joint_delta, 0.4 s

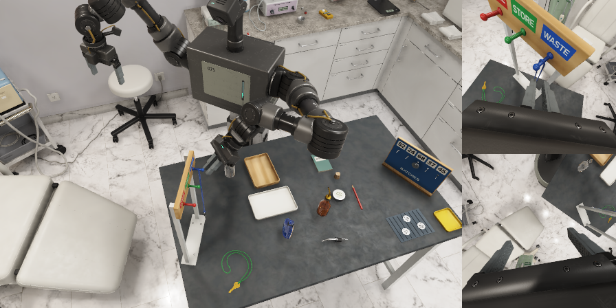R joints 165 24 -141 96 -84 62 134, 425 -314 1470, 0 0 -100, 0 100 0, 110. L joints 111 36 -91 140 -67 -24 -22, 488 112 1252, 58 -42 -69, -59 -81 0, 13. Torso joints 879. Base. Camera 1079 510 2227, -55 -29 -78, -45 89 -1

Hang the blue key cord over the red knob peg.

R500500499499500500499500 L494481499478498494498500 B500500500
